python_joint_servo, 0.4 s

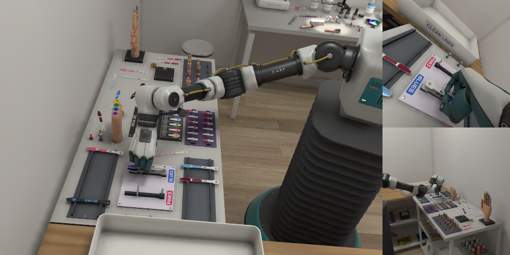R joints 37 59 66 74 -75 -40, 513 -603 33, 0 0 -100, 95 32 0, 0, tips 18 35 107, 19 55 108, 6 44 67, -10 41 60, -21 40 54. Torso joints 214. Base. Camera 1242 -270 854, -75 -22 -63, -36 93 11
arm.servo_j([0.653, 1.022, 1.158, 1.293, -1.309, -0.692])
arm.gripper.move(0.000)
arm.move_thumb(0.018, 0.035, 0.107)
arm.move_index(0.019, 0.055, 0.108)
arm.move_middle(0.006, 0.044, 0.067)
arm.move_ring(-0.010, 0.041, 0.060)
arm.move_little(-0.021, 0.040, 0.054)
torso.move(0.214)
base.move(0.000, 0.000, 0.000)

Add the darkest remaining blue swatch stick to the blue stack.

arm.servo_j([0.616, 1.040, 1.205, 1.289, -1.281, -0.661])
arm.move_thumb(0.017, 0.038, 0.105)
arm.move_index(0.019, 0.051, 0.107)
arm.move_little(-0.021, 0.040, 0.055)
